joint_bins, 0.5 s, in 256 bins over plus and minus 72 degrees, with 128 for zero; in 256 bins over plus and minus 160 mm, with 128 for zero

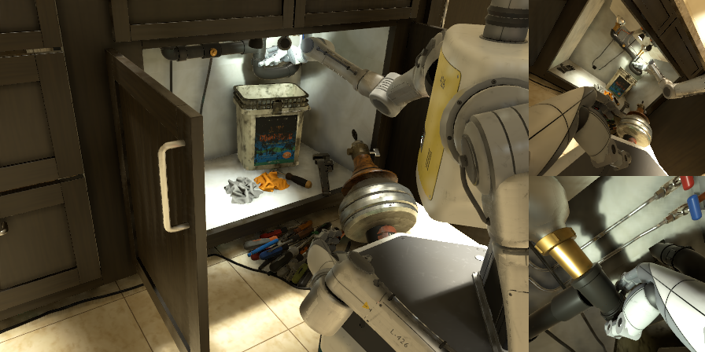R joints 13 57 25 69 62 -38 58, 630 -829 421, 86 34 -38, 37 -93 1, 50, tips 13 17 134, 26 84 136, 7 85 136, -12 47 60. L joints -20 21 -31 135 75 -61 17, 232 -32 233, -57 -79 -24, -81 59 -2, 71, tips 11 -7 134, 25 -94 135, 6 -95 135, -11 -95 131. Torso joints 225. Base. Camera 256 788 820, 18 -87 -47, -97 -22 4

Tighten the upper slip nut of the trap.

142 97 140 142 27 113 190 170 127 120 127 128 139 128 127 137 128 129 126 134 128 128 128 128 128 128 128 176 128 128 128 128 128 128 128 128 128 128 128 128 128 128 128 128
